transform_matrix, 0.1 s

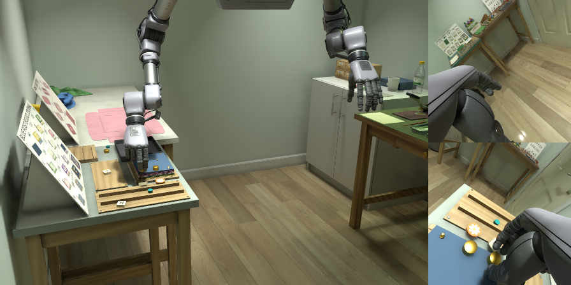R 174 -394 51, 0 0 -100, 99 13 0, 24, tips 15 27 124, 22 66 126, 5 66 125, -11 40 66, -27 38 59. L 217 314 266, 0 0 -100, -100 0 0, 96, tips 15 12 123, 26 -105 124, 5 -106 125, -16 -106 122, -40 -102 103. Base. Camera 1489 -252 595, -94 7 -33, 8 100 0
right matrix: -0.132 0.991 0.002 0.174 0.991 0.132 -0.005 -0.394 -0.005 0.001 -1.000 0.051; gripper: 0.024; thumb: 0.015 0.027 0.124; index: 0.022 0.066 0.126; middle: 0.005 0.066 0.125; ring: -0.011 0.040 0.066; little: -0.027 0.038 0.059
left matrix: 0.000 -1.000 0.000 0.217 -1.000 0.000 0.000 0.314 0.000 0.000 -1.000 0.266; gripper: 0.096; thumb: 0.015 0.012 0.123; index: 0.026 -0.105 0.124; middle: 0.005 -0.106 0.125; ring: -0.016 -0.106 0.122; little: -0.040 -0.102 0.103
base: 0.000 0.000 0.000

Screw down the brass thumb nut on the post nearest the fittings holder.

right matrix: -0.384 0.923 -0.002 0.174 0.923 0.384 0.003 -0.394 0.003 -0.001 -1.000 0.051; thumb: 0.015 0.027 0.125; middle: 0.005 0.066 0.126; ring: -0.012 0.041 0.066
left matrix: 0.000 -1.000 0.000 0.217 -1.000 0.000 0.001 0.314 -0.001 0.000 -1.000 0.266
